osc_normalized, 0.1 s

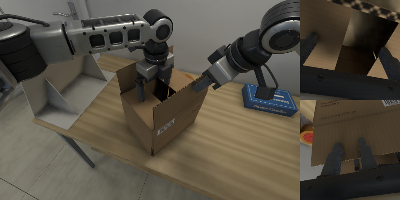R 424 -148 282, 34 30 -89, -67 74 0, 30. L 480 -17 211, 0 0 -100, 67 -74 0, 110. Base. Head 0 49. Camera 118 0 564, 66 0 -75, 0 -100 0

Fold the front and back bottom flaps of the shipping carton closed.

[0.059, 0.055, -0.029, 0.000, 0.000, 0.000, 0.46, 0.000, 0.000, 0.000, 0.000, 0.000, 0.000, -1.00, 0.000, 0.000, 0.000, 0.000, 0.000]
